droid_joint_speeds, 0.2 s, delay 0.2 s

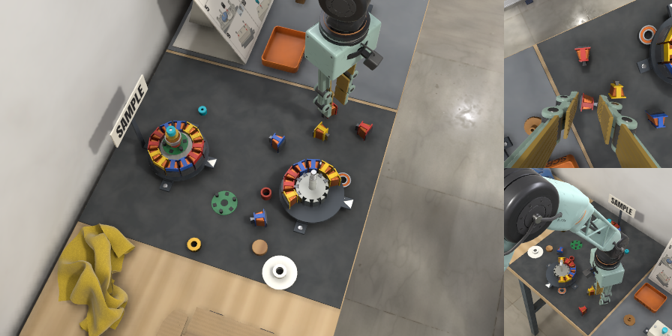R joints 4 48 97 0 34 -153, 845 -52 67, 0 0 -100, 51 86 0, 37. Torso joints 165. Camera 731 649 1131, 19 -41 -89, -94 -33 -5

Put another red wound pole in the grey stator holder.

[0.00, 0.02, 0.01, 0.00, -0.03, 0.00, 0.79, 0.000]
